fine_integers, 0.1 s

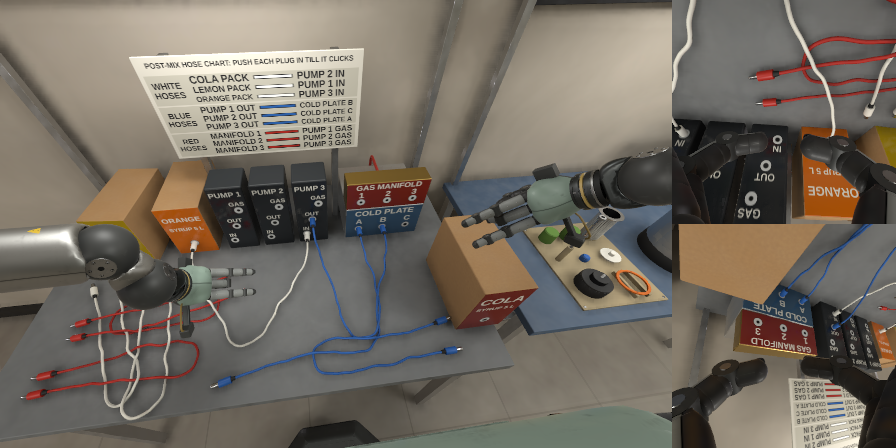R 491 -385 330, 54 38 -75, -57 82 0, 25, tips 0 -22 129, 23 102 130, 0 21 130, -23 101 131. L 489 250 154, 47 -1 -88, 1 100 0, 25, tips 0 22 129, 23 -103 129, 0 -21 131, -23 -103 129. Base. Camera 132 -7 734, 66 -9 -74, -13 -99 0
49112,-38503,32999,-7379,23272,2707,2538,0,-2227,12879,2303,10160,13014,0,2081,13049,-2303,10070,13094,48856,25011,15385,138,26515,-71,2522,0,2241,12888,2303,-10278,12906,0,-2051,13071,-2303,-10275,12907,0,0,0

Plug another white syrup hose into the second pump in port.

49122,-38561,32975,-7375,23267,2720,2545,0,-2208,12877,2303,10333,12847,0,2047,13115,-2303,10292,12943,48854,24959,15391,139,26518,-65,2483,0,2290,12918,2303,-10271,12914,0,-2040,13078,-2303,-10215,12910,26,3786,6
